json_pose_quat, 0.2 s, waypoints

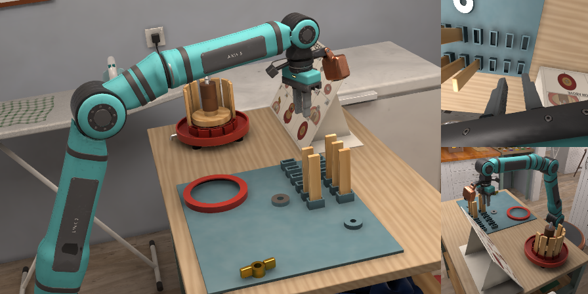R 805 193 194, 0 1 -100, -44 90 1, 24. Base. Camera 486 -1265 820, 5 90 -43, 99 -11 -11
{"arm": {"position": [0.805, 0.193, 0.194], "rotation": [0.001, 0.228, -0.974, -0.005], "gripper": 0.024}, "base": [0.000, 0.000, 0.000]}

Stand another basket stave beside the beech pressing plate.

{"arm": {"position": [0.836, 0.123, 0.187], "rotation": [0.001, 0.114, -0.993, 0.002]}}
